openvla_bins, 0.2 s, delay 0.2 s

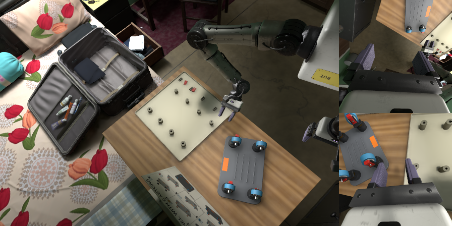R 291 18 1250, -38 88 27, -81 -46 36, 46. L 478 90 742, 15 42 89, -87 -38 33, 94. Base. Camera 1299, -15 -43 -89

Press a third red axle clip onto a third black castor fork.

111 105 143 151 166 154 125 128 128 128 128 128 128 255 128 128 128
